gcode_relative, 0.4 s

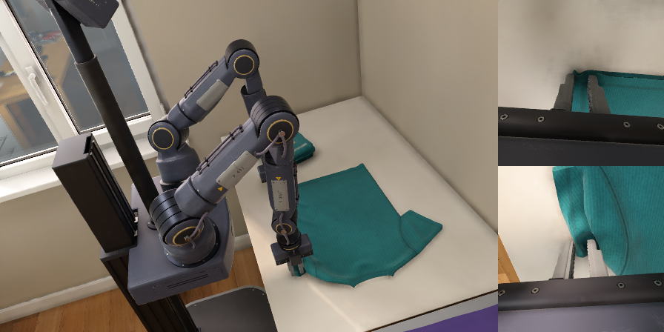R 324 -188 14, 1 0 -100, 100 0 1, 17. L 368 183 14, 0 0 -100, 100 0 0, 18. Base. Camera 227 -988 1048, 4 80 -60, 96 -20 -20

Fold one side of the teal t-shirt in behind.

T1 G91 G1 X-0.8 Y-0.3 Z0.0 A0.1 B-0.1 C0.0 S13.9
T2 G91 G1 X0.6 Y0.3 Z0.0 A0.4 B0.0 C0.0 S13.7
